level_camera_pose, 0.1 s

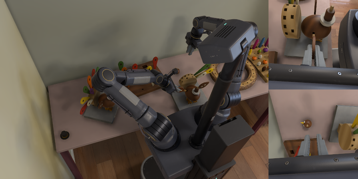R 345 1106 1146, -13 99 -5, 41 1 -91, 16. L 253 1162 891, 66 73 19, 28 0 -96, 6. Base. Camera 1318, 0 79 61, 100 0 0
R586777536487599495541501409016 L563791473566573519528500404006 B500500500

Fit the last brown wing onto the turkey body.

L564791473566573519528500404000
